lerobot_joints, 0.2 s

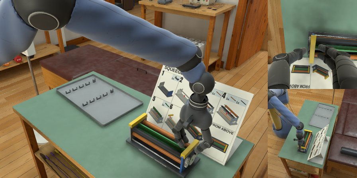R joints 21 128 -69 87 -48 38 12, 190 -1044 919, 1 2 -100, 50 87 2, 36, tips 0 -30 177, 15 28 178, -15 28 178. Torso joints 558. Base. Camera -484 -975 1548, 84 18 -51, 20 -98 -1
{"j1.pos": 21.3, "j2.pos": 128.3, "j3.pos": -69.5, "j4.pos": 87.1, "j5.pos": -47.9, "j6.pos": 38.1, "j7.pos": 11.6, "grip.pos": 23, "thumb_x.pos": 0.0, "thumb_y.pos": -30.0, "thumb_z.pos": 176.5, "index_x.pos": 15.2, "index_y.pos": 27.7, "index_z.pos": 177.6, "middle_x.pos": -15.2, "middle_y.pos": 28.3, "middle_z.pos": 177.7, "t1.pos": 558.0, "forward.pos": 0.0, "left.pos": 0.0, "turn_left.pos": 0.0}

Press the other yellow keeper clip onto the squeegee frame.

{"j1.pos": 20.7, "j2.pos": 129.8, "j3.pos": -68.4, "j4.pos": 87.2, "j5.pos": -48.8, "j6.pos": 39.6, "j7.pos": 11.1, "grip.pos": 24, "thumb_x.pos": 0.0, "thumb_y.pos": -30.2, "thumb_z.pos": 176.5, "index_x.pos": 15.2, "index_y.pos": 28.4, "index_z.pos": 177.1, "middle_x.pos": -15.2, "middle_y.pos": 28.6, "middle_z.pos": 177.7, "t1.pos": 558.2, "forward.pos": 0.0, "left.pos": 0.0, "turn_left.pos": 0.0}
